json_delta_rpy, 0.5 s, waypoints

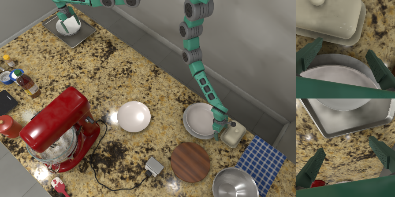R 208 -606 142, 3 32 -95, -100 8 -1, 104. L 238 716 41, 3 42 -91, 100 -9 0, 104. Base. Camera 939 534 1439, -39 -23 -89, -58 82 5

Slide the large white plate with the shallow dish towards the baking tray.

{"right": {"position": {"x": -0.1, "y": 0.2, "z": -0.3}}, "left": {"position": {"x": -2.8, "y": -27.2, "z": -14.9}, "rotation": {"roll": 0.1, "pitch": -0.1, "yaw": 0.5}}, "base": {"forward": 0.0, "left": -0.1, "turn_left": 0.0}}
